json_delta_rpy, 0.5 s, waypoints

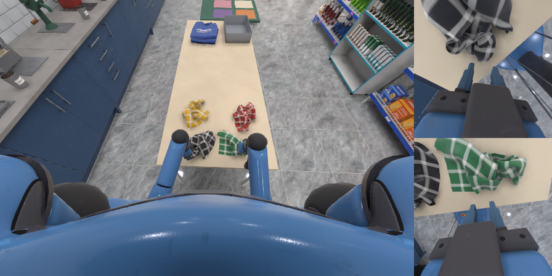R 383 -195 142, 21 0 -98, 0 -100 0, 30. L 393 121 72, 1 0 -100, -88 -48 0, 40. Base. Head 0 62. Camera 95 0 850, 47 0 -88, 0 -100 0

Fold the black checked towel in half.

{"right": {"position": {"x": 0.0, "y": -0.1, "z": 0.0}}, "left": {"position": {"x": 3.0, "y": -2.9, "z": -56.7}, "rotation": {"roll": 0.1, "pitch": 0.2, "yaw": 7.3}}, "base": {"forward": 0.0, "left": 0.1, "turn_left": 0.0}}
